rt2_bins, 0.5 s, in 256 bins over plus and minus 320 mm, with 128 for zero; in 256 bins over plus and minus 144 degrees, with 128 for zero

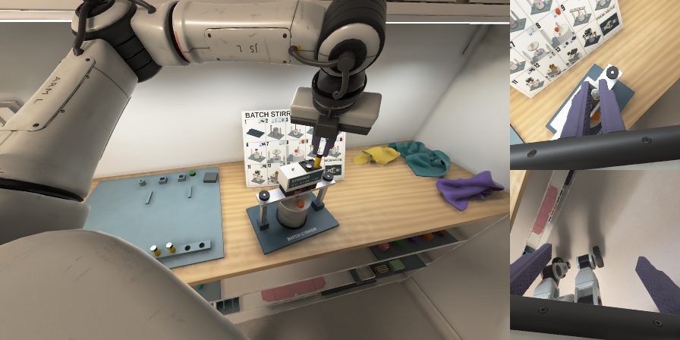R 360 -280 1129, 0 0 -100, -43 -90 0, 128. L 523 101 1130, 51 5 -86, 14 -99 2, 13. Base. Head 33 40. Camera 141 46 1359, 64 42 -64, 54 -84 0

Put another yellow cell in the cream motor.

0 128 128 128 128 128 128 0 128 128 123 128 128 128 255 128 128 128 128 128
